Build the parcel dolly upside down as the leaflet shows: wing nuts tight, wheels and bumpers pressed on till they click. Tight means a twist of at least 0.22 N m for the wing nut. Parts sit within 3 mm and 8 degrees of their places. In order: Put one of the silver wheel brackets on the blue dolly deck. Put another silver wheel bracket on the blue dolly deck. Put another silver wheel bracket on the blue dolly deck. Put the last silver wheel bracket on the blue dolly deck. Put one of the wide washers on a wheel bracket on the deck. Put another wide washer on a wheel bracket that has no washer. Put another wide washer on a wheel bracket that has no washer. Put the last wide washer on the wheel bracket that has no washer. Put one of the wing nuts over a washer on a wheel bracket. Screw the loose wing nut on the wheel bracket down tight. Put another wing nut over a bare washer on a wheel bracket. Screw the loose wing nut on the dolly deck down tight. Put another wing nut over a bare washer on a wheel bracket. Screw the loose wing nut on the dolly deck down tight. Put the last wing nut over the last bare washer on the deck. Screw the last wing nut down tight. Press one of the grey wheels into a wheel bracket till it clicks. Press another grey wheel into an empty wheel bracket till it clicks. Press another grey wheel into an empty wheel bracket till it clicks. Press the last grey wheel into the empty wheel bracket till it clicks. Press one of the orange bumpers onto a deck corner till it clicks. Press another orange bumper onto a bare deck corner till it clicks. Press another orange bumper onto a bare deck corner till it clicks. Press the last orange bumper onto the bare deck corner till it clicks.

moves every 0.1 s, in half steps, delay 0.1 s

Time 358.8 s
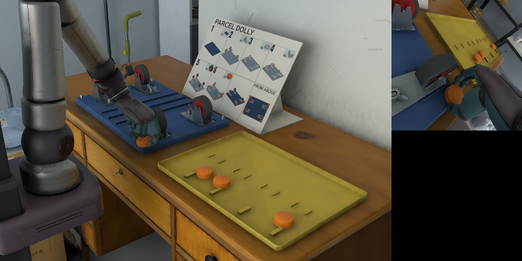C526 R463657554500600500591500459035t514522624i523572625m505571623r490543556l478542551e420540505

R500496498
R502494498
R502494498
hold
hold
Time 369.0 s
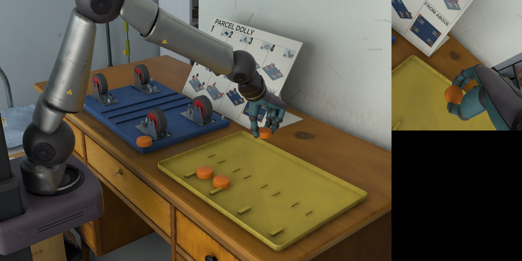C526 R543641542501600500574499568035t515522624i523572625m505572625r490543556l478542551e451548498

R442498642502448500500
R439500639502448500500
R435502637502450500500
R435508637502450498500
R436518633500452498500
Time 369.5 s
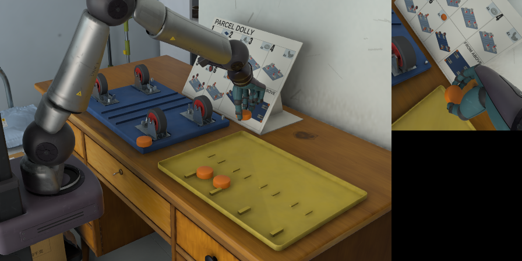C526 R533642571501600501546499589035t515522624i523572625m505572625r490543556l478542551e456550503

R439530623500454498500t501530491
R450542598502464500500
R465548568502474500500
R481536538
R490520517
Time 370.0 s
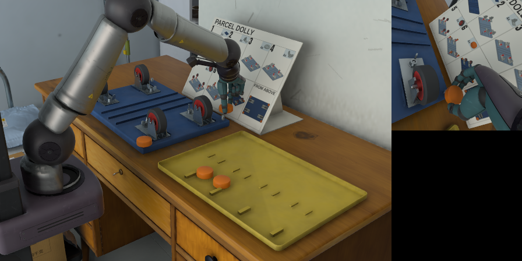C526 R522648593501600501519498598035t513522624i523572625m505572625r490543556l478542551e464556510

Rt504529491i499485496m501486495
hold
hold
hold
hold
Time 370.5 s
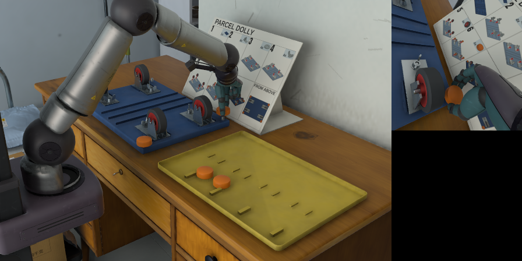C526 R521651596501600502516498599035t513522624i525571625m507572625r490543556l478542551e465557511

hold
R501498496
hold
R501498496t505529491i497485496
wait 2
R498502498
